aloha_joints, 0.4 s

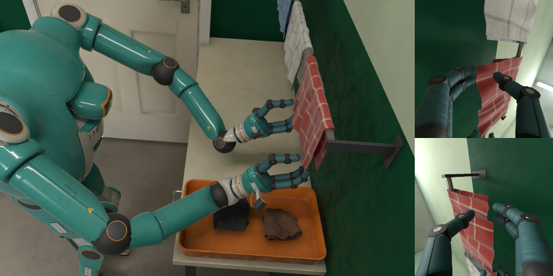R joints 58 36 -57 70 -83 -62 -46, 698 -193 1113, 77 0 64, 64 1 -77, 32, tips 0 -25 145, 12 24 147, -12 24 147. L joints 78 12 -84 44 -62 -77 -45, 707 13 1106, 76 0 65, -65 2 76, 32, tips 0 25 145, 12 -23 146, -12 -24 147. Torso joints 483. Base. Camera 481 -742 1760, -1 69 -72, 100 5 4
[1.362, 0.208, -1.463, 0.767, -1.082, -1.345, -0.787, 0.25, 0.000, 0.025, 0.145, 0.012, -0.023, 0.146, -0.012, -0.024, 0.147, 1.019, 0.628, -0.991, 1.214, -1.453, -1.087, -0.798, 0.25, 0.000, -0.025, 0.145, 0.012, 0.024, 0.147, -0.012, 0.024, 0.147, 0.483, 0.000, 0.000, 0.000]

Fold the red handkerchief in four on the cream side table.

[1.372, 0.231, -1.452, 0.810, -1.074, -1.341, -0.816, 0.25, 0.000, 0.025, 0.145, 0.012, -0.023, 0.146, -0.012, -0.023, 0.147, 1.025, 0.641, -0.978, 1.242, -1.436, -1.072, -0.823, 0.25, 0.000, -0.025, 0.145, 0.012, 0.024, 0.147, -0.012, 0.024, 0.147, 0.483, 0.000, 0.000, 0.000]
